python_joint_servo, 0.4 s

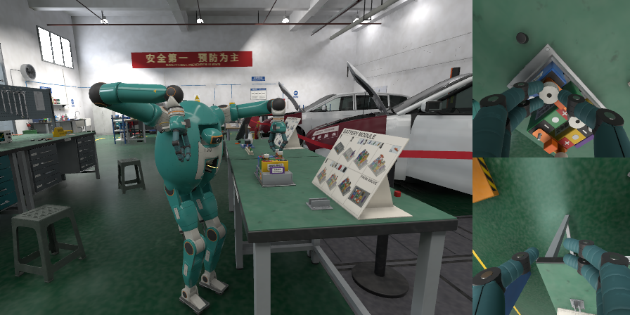R joints 72 112 -54 122 94 -77 -87, 395 -449 205, 28 -16 -95, -46 84 -28, 31, tips 0 -25 146, 12 24 147, -12 24 147. L joints 95 62 -71 104 -82 91 57, 462 173 148, -1 -1 -100, 99 -10 -1, 17, tips 0 17 145, 12 -18 146, -12 -17 147. Torso joints 471. Base. Camera 1101 -1073 378, -58 79 -19, 81 59 -3
right.servo_j([1.248, 1.960, -0.934, 2.126, 1.634, -1.345, -1.511])
right.gripper.move(0.031)
right.move_thumb(0.000, -0.025, 0.146)
right.move_index(0.012, 0.024, 0.147)
right.move_middle(-0.012, 0.024, 0.147)
left.servo_j([1.655, 1.081, -1.232, 1.809, -1.433, 1.583, 0.987])
left.gripper.move(0.017)
left.move_thumb(0.000, 0.017, 0.145)
left.move_index(0.012, -0.018, 0.146)
left.move_middle(-0.012, -0.017, 0.147)
torso.move(0.471)
base.move(0.000, 0.000, 0.000)

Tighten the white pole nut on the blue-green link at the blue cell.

right.servo_j([1.253, 1.966, -0.930, 2.127, 1.639, -1.346, -1.513])
left.servo_j([1.644, 1.079, -1.203, 1.819, -1.445, 1.598, 0.045])
left.gripper.move(0.002)
left.move_thumb(0.000, 0.012, 0.143)
left.move_index(0.012, -0.011, 0.144)
left.move_middle(-0.012, -0.011, 0.145)
torso.move(0.470)
